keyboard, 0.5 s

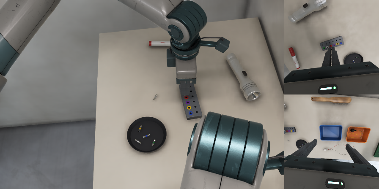R 56 589 141, 0 100 0, -3 0 -100, 128. L 42 768 516, 0 100 0, -3 0 -100, 4. Camera 1681, -8 83 55, 99 10 0

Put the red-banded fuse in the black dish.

L> a70 r4 s55 x4
